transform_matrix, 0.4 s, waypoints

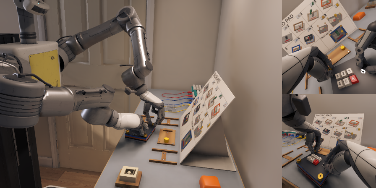R 552 -65 45, 15 58 -80, 97 8 24, 6, tips 17 40 134, 26 61 135, 7 62 135, -11 44 71. L 605 35 43, -1 0 -100, -100 5 1, 6, tips 17 -39 133, 25 -59 135, 6 -62 135, -11 -46 60. Base. Camera 708 -916 481, -16 94 -30, 98 18 2
right matrix: -0.200 0.968 0.152 0.552 0.812 0.078 0.578 -0.065 0.548 0.239 -0.802 0.045; gripper: 0.006; thumb: 0.017 0.040 0.134; index: 0.026 0.061 0.135; middle: 0.007 0.062 0.135; ring: -0.011 0.044 0.071
left matrix: -0.046 -0.999 -0.007 0.605 -0.999 0.046 0.002 0.035 -0.001 0.007 -1.000 0.043; gripper: 0.006; thumb: 0.017 -0.039 0.133; index: 0.025 -0.059 0.135; middle: 0.006 -0.062 0.135; ring: -0.011 -0.046 0.060
base: 0.000 0.000 0.000

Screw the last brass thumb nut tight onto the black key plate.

right matrix: -0.182 0.973 0.144 0.552 0.818 0.068 0.571 -0.065 0.546 0.222 -0.808 0.029; gripper: 0.026; thumb: 0.013 0.019 0.137; index: 0.026 0.062 0.135; middle: 0.006 0.060 0.135
left matrix: -0.126 -0.992 -0.007 0.607 -0.992 0.126 -0.003 0.037 0.003 0.006 -1.000 0.042; gripper: 0.005; thumb: 0.017 -0.038 0.133; middle: 0.006 -0.063 0.135; ring: -0.011 -0.045 0.061
